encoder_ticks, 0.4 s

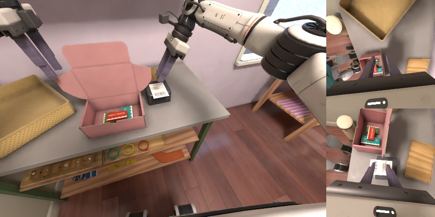R joints 100 13 -92 43 -59 86 -66, 608 -45 155, -4 45 -89, 99 12 1, 40. L joints 120 36 -109 57 -69 102 -65, 563 327 234, 1 -2 -100, 99 10 1, 41. Torso joints 288. Base. Camera 149 -9 437, 68 -8 -73, -11 -99 0
3186,2200,1003,2539,1373,3025,1297,40,3414,2458,813,2693,1262,3213,1310,41,288,0,0,2048

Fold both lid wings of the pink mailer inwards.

3182,2156,1004,2529,1369,3006,1325,40,3397,2484,785,2750,1266,3158,1329,41,288,0,0,2048
